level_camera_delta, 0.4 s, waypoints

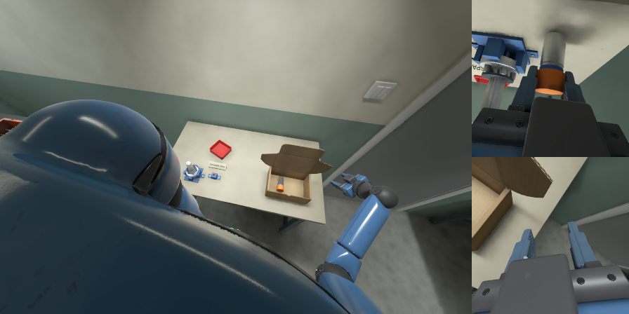R 493 688 320, -1 77 64, 80 -38 46, 50. L -358 777 395, 19 78 60, -95 0 30, 38. Base. Camera 848, 0 84 55, 100 0 0

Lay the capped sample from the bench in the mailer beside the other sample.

R500500499 L493440476500500500490 B500500500
